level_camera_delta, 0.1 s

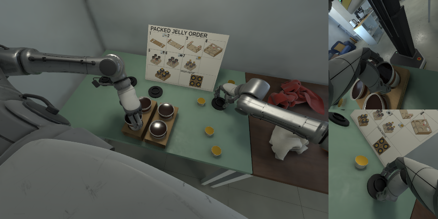R 307 637 465, 0 100 0, -28 0 96, 55, tips 13 15 134, 25 87 136, 7 86 135, -11 43 72. L -138 555 314, 0 100 0, -53 0 85, 68, tips 12 -9 134, 25 -93 136, 7 -94 135, -11 -47 60. Base. Head 28 57. Camera 668, 0 84 54, 100 0 0

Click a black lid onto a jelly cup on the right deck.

R501508500500500500487t501508500i500492500m500492500r500501500 L500519499500500500485t500488500i499506500m500506499r500500500 B500500500
